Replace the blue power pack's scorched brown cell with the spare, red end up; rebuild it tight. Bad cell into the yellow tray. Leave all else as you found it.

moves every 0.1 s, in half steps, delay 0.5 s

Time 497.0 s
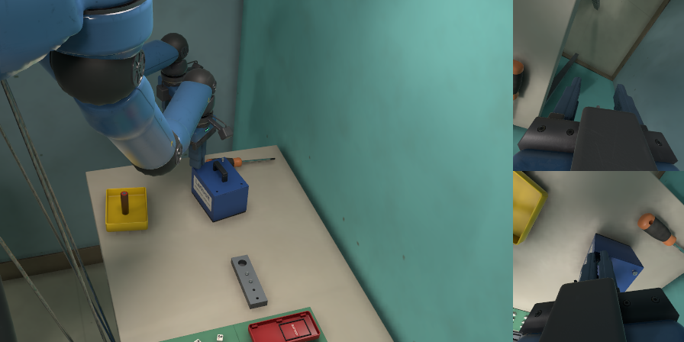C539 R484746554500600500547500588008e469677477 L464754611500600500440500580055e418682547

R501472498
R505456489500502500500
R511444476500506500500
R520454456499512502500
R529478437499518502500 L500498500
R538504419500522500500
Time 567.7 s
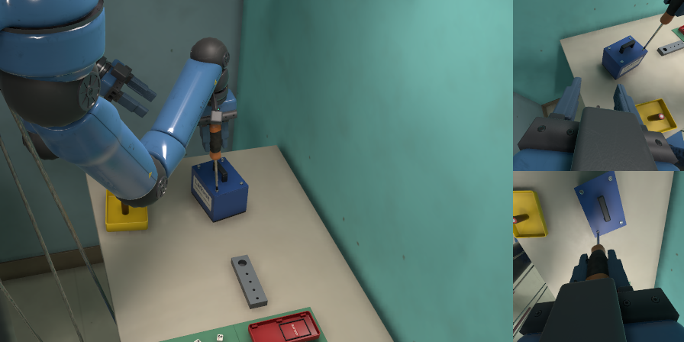C539 R495713531508600503597491523030e464679458 L453719577582556489480510402055e412693503

R498502499509618505500
R498502499509618505500
R498502499509618505500
R498502499509618505500
R498502499509618505500
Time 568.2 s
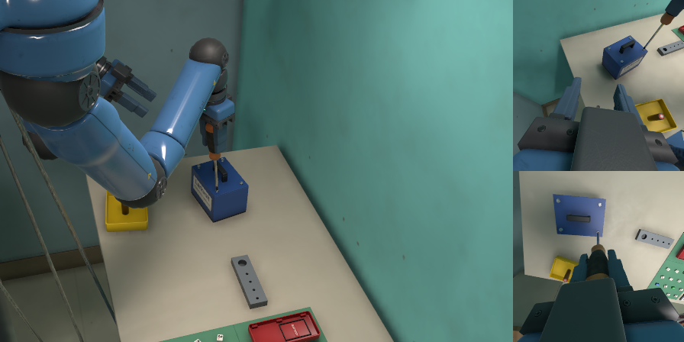C539 R495713531509600503563497422030e464679457 L453719576582556489480510402055e412693503

R500502500509618505500
R500502500509616505500
R500502500511616505500
R500502500511618505500
R500502500509610505500
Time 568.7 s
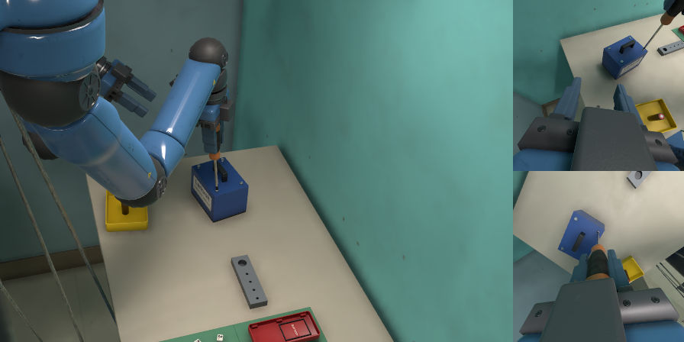C539 R495713531509600503468506405030e463679458 L453719577582556489480510402055e412693503

R498502499505568503500
R498502499502524501500
R498502499500504500500
hold
R500500500
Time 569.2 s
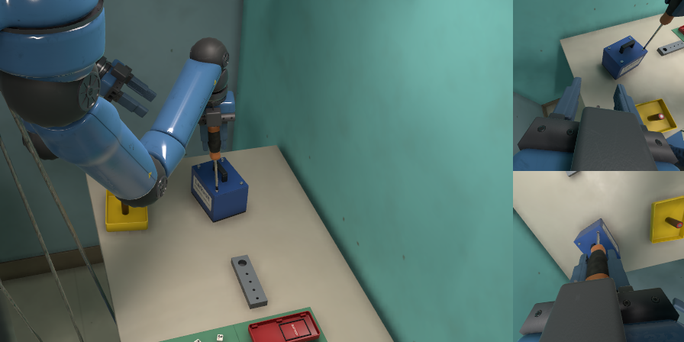C539 R495713531508600503400508498030e464679458 L453719576582556489480510402055e412693503

R500490500
R500482500499492502500
R500484500496450499500
R498492499492406498500
R498498499490386497500
R500498500490382497500
